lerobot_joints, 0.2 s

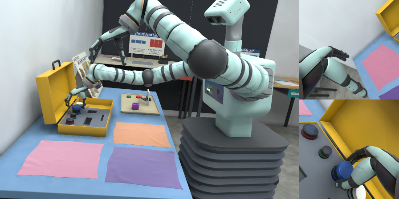R joints 60 41 -32 68 66 -77 42, 681 -256 78, 0 -1 -100, 99 10 0, 55, tips 13 5 104, 18 73 105, 3 73 105. L joints 100 60 -52 100 113 -117 98, 548 154 372, 0 0 -100, -100 0 0, 81, tips 13 10 103, 18 -89 104, 3 -90 105. Torso joints 224. Base. Camera 566 955 488, -19 -94 -28, -98 17 11
{"right_j1.pos": 59.9, "right_j2.pos": 40.9, "right_j3.pos": -32.3, "right_j4.pos": 68.5, "right_j5.pos": 65.8, "right_j6.pos": -76.6, "right_j7.pos": 42.2, "right_grip.pos": 68, "right_thumb_x.pos": 12.6, "right_thumb_y.pos": 5.3, "right_thumb_z.pos": 104.3, "right_index_x.pos": 17.5, "right_index_y.pos": 72.9, "right_index_z.pos": 105.2, "right_middle_x.pos": 3.1, "right_middle_y.pos": 73.1, "right_middle_z.pos": 105.1, "left_j1.pos": 99.9, "left_j2.pos": 60.0, "left_j3.pos": -52.0, "left_j4.pos": 99.7, "left_j5.pos": 113.1, "left_j6.pos": -117.4, "left_j7.pos": 98.2, "left_grip.pos": 100, "left_thumb_x.pos": 12.7, "left_thumb_y.pos": 10.3, "left_thumb_z.pos": 103.3, "left_index_x.pos": 17.8, "left_index_y.pos": -89.0, "left_index_z.pos": 104.3, "left_middle_x.pos": 3.4, "left_middle_y.pos": -89.5, "left_middle_z.pos": 105.3, "t1.pos": 223.5, "forward.pos": 0.0, "left.pos": 0.0, "turn_left.pos": 0.0}

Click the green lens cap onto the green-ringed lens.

{"right_j1.pos": 60.6, "right_j2.pos": 41.6, "right_j3.pos": -31.9, "right_j4.pos": 69.6, "right_j5.pos": 67.1, "right_j6.pos": -78.6, "right_j7.pos": 43.2, "right_grip.pos": 60, "right_thumb_x.pos": 12.6, "right_thumb_y.pos": 8.3, "right_thumb_z.pos": 104.3, "right_index_x.pos": 17.5, "right_index_y.pos": 70.9, "right_index_z.pos": 105.2, "right_middle_x.pos": 3.9, "right_middle_y.pos": 70.6, "right_middle_z.pos": 105.1, "left_j1.pos": 99.9, "left_j2.pos": 60.0, "left_j3.pos": -52.0, "left_j4.pos": 99.7, "left_j5.pos": 113.1, "left_j6.pos": -117.4, "left_j7.pos": 98.2, "left_grip.pos": 100, "left_thumb_x.pos": 12.7, "left_thumb_y.pos": 10.3, "left_thumb_z.pos": 103.3, "left_index_x.pos": 17.8, "left_index_y.pos": -89.0, "left_index_z.pos": 104.3, "left_middle_x.pos": 3.4, "left_middle_y.pos": -89.5, "left_middle_z.pos": 105.3, "t1.pos": 223.6, "forward.pos": 0.0, "left.pos": 0.1, "turn_left.pos": 0.0}
